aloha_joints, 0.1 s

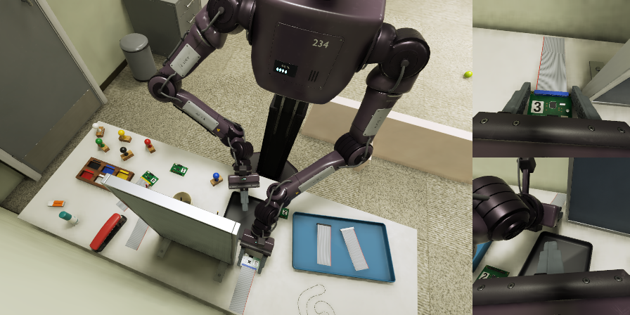R joints 34 39 -108 104 47 -36 -134, 412 -31 887, 77 36 -53, 43 -90 1, 0. L joints 16 7 -54 62 29 -32 -145, 580 52 802, 77 2 -64, 2 -100 0, 65. Torso joints 868. Base. Camera 697 21 1741, -48 -16 -87, -35 94 2
[0.276, 0.120, -0.939, 1.076, 0.504, -0.563, -2.531, 0.59, 0.586, 0.689, -1.880, 1.814, 0.813, -0.629, -2.346, 0.00, 0.868, 0.000, 0.000, 0.000]

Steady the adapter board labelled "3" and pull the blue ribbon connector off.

[0.278, 0.118, -0.939, 1.072, 0.503, -0.562, -2.531, 0.37, 0.586, 0.689, -1.880, 1.814, 0.812, -0.629, -2.346, 0.00, 0.868, 0.000, 0.000, 0.000]
